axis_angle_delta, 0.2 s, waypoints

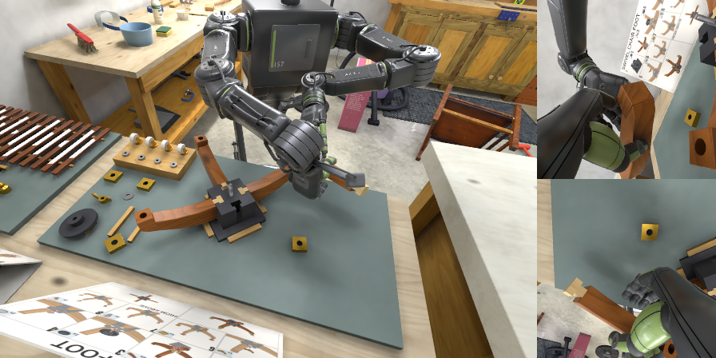R 560 -64 972, -55 76 -34, 20 -27 -94, 50, tips 15 14 125, 21 79 125, 4 79 125, -13 80 121, -27 82 110. L 485 -59 958, 70 15 -69, -57 69 -43, 28, tips 29 -26 123, 21 -71 125, 5 -67 124, -12 -58 119, -27 -87 110. Base. Camera 922 -345 1385, -65 24 -72, 28 96 7

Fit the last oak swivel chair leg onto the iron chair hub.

right position: 0.0 0.0 0.1; rotation: -0.88 -0.47 0.08 0.2; gripper: 5.0; thumb: 0.0 0.0 0.0; index: 0.0 0.0 0.0; middle: 0.0 0.0 0.0; ring: 0.0 0.0 0.0; little: 0.0 0.0 0.0
left position: 0.0 0.0 0.1; rotation: -0.28 -0.69 0.67 0.1; gripper: 1.3; thumb: -0.7 -5.0 -2.9; index: -0.2 3.3 -1.3; middle: 0.1 1.5 -0.6; ring: 0.0 -0.3 0.2; little: 0.0 -0.1 0.0
base: 0.0 0.0 0.0
